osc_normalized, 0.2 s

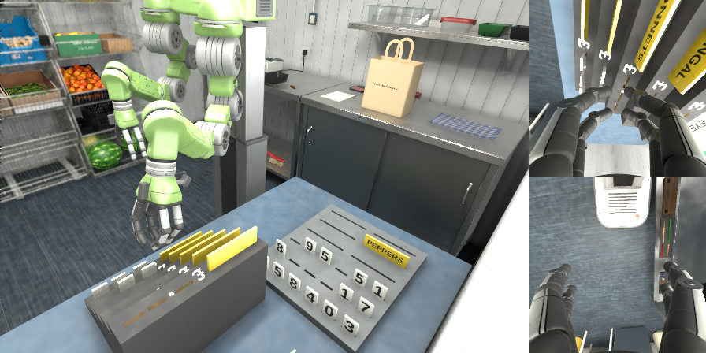R 314 -48 162, 0 0 -100, 0 100 0, 126, tips 18 -74 147, 18 74 147, -18 74 147, -18 -74 147. L 444 495 197, 29 17 -94, -35 94 7, 16, tips 18 16 146, 18 -16 146, -18 -15 146, -18 16 146. Base. Camera 594 1031 678, -55 -65 -52, -78 63 4

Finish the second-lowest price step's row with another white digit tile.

[0.000, 0.000, 0.000, 0.000, 0.000, 0.000, -1.00, 0.000, 0.000, 0.000, 0.000, 0.000, 0.000, 0.000, 0.000, 0.000, 0.000, 0.000, 0.000, -0.264, 0.093, 0.087, -0.023, -0.074, 0.200, 0.75, 0.000, 0.000, 0.000, 0.000, 0.000, 0.000, 0.000, 0.000, 0.000, 0.000, 0.000, 0.000, 0.000, 0.000, 0.000]
